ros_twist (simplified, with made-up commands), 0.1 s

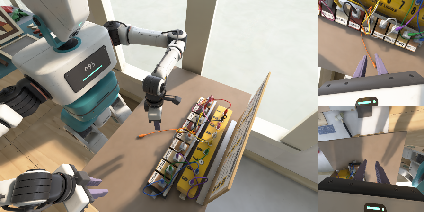R 400 -297 171, 7 25 -96, -97 26 0, 33. L 418 42 121, 2 1 -100, 48 -88 0, 31. Base. Camera 655 -271 788, -35 49 -80, 84 53 -4

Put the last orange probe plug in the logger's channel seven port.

right_twist: {linear: {x: 0.000, y: 0.000, z: 0.000}, angular: {x: 0.00, y: 0.00, z: 0.00}}
right_gripper: {position: 0.033}
left_twist: {linear: {x: -0.129, y: -0.081, z: -0.111}, angular: {x: -0.54, y: 0.75, z: 0.62}}
left_gripper: {position: 0.034}
cmd_vel: {linear: {x: 0.000, y: 0.000}, angular: {z: 0.00}}
